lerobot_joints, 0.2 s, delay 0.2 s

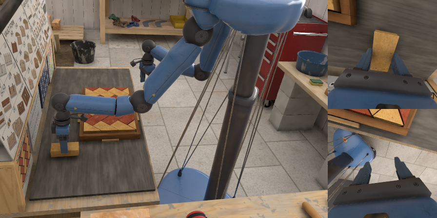R joints -10 3 110 0 -113 131, 439 -151 106, -1 0 -100, 85 -52 -1, 66. L joints 32 26 70 0 -96 4, 517 485 61, 0 0 -100, -58 82 0, 56. Torso joints 716. Base. Camera -216 1310 971, 29 -79 -54, -91 -40 10
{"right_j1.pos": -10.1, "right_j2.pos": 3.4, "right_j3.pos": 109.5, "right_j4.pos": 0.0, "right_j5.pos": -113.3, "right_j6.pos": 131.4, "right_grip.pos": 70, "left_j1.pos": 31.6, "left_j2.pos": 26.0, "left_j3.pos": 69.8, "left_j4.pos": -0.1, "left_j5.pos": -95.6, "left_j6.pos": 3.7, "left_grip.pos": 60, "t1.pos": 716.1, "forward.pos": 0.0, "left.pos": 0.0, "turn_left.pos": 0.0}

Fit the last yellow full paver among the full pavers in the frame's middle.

{"right_j1.pos": -10.0, "right_j2.pos": 3.4, "right_j3.pos": 109.5, "right_j4.pos": 0.1, "right_j5.pos": -113.2, "right_j6.pos": 131.3, "right_grip.pos": 70, "left_j1.pos": 28.4, "left_j2.pos": 24.1, "left_j3.pos": 80.9, "left_j4.pos": -0.1, "left_j5.pos": -104.8, "left_j6.pos": 2.8, "left_grip.pos": 41, "t1.pos": 716.3, "forward.pos": 0.0, "left.pos": 0.1, "turn_left.pos": 0.0}
